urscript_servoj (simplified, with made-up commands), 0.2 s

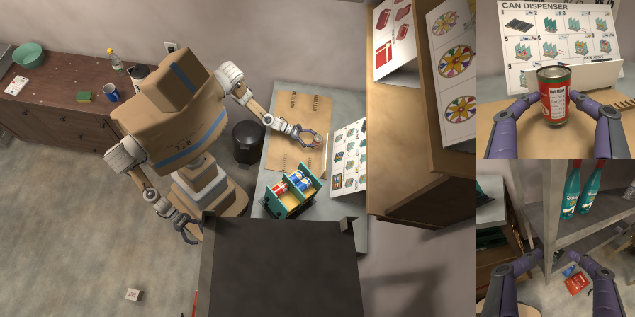R joints -34 -5 7 112 -14 -19 82, 334 -251 893, 85 11 -52, 17 -98 6, 40, tips 0 -29 146, 0 28 147. L joints -13 22 5 65 17 20 123, 393 567 886, 92 36 -16, 37 -93 0, 44, tips 0 30 145, 0 -31 146. Torso joints 643. Base. Camera 666 -288 2306, -32 30 -90, 70 71 -1
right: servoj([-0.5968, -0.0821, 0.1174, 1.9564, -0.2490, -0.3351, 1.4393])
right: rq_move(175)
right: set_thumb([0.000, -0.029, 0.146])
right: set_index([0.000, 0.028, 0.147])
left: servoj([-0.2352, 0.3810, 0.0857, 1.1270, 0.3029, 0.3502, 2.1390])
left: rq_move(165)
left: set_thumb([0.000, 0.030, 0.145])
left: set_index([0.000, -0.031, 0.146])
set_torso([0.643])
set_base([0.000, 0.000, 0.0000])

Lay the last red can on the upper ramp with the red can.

right: rq_move(174)
right: set_thumb([0.000, -0.028, 0.146])
right: set_index([0.000, 0.028, 0.146])
left: servoj([-0.2777, 0.3955, 0.0976, 1.2267, 0.2999, 0.2884, 2.1384])
left: rq_move(195)
left: set_thumb([0.000, -0.001, 0.134])
left: set_index([0.000, 0.015, 0.125])
